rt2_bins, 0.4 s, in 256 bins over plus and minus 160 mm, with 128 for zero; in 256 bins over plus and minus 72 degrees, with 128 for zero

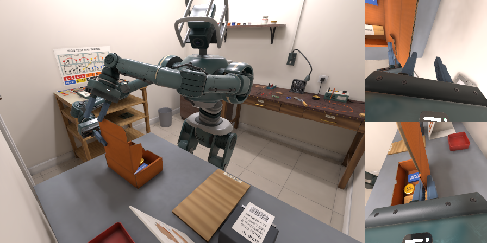R 546 -90 146, -9 87 -48, 99 11 0, 7. L 579 -63 283, 58 6 -81, 81 9 58, 42. Base. Camera 789 576 551, -65 -62 -44, -69 73 0

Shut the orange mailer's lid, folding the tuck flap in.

0 128 128 128 128 128 128 255 86 122 110 128 128 128 157 128 128 128
